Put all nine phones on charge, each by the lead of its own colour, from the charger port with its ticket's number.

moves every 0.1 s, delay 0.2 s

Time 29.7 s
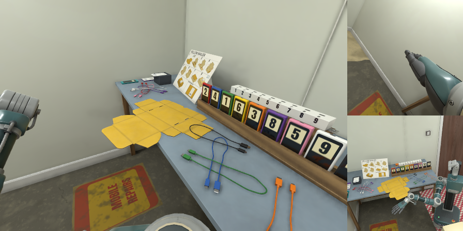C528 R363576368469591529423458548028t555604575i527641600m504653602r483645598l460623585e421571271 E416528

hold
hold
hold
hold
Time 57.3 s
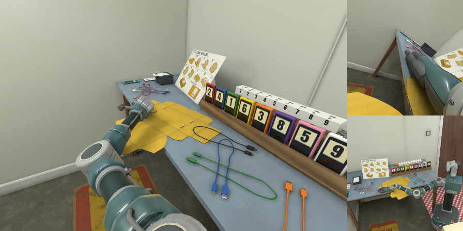C528 R452607451486592536482462590029t555604575i526643597m504653602r482646597l460623585e451580332 E416528

R502500498m498499501
R502500496499500500500
R502499494
R503498492498500501500m497499501r501497503
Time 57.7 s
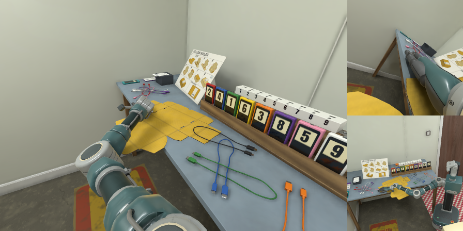C528 R452607451486592536481462590030t555604575i526643597m505654602r483645597l460623585e451580331 E416528

R503498490
R504498489498501500500e495497497
R504498489498501500500m498498502r501497503
R504498489497500500500r500501500
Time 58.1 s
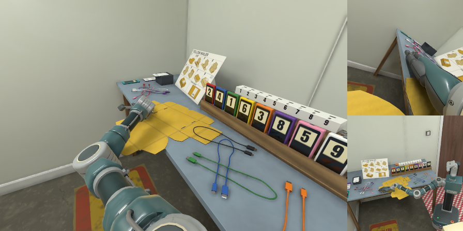C528 R453606448485593535481463591030t555604575i526643597m503655600r483644598l460623585e448580329 E416528

R504498488m500497503r499502498
R504497488498500501500m501497503r499501499
R504497489m501498502r499501499
R504498490499501500500m501501499
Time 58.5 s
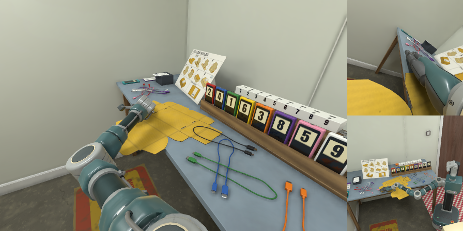C528 R455606443485594532482466592029t555604575i526643597m502652603r483644598l460623585e446579327 E416528

R504499490m501502498
R503499491
R503499492
R503499494
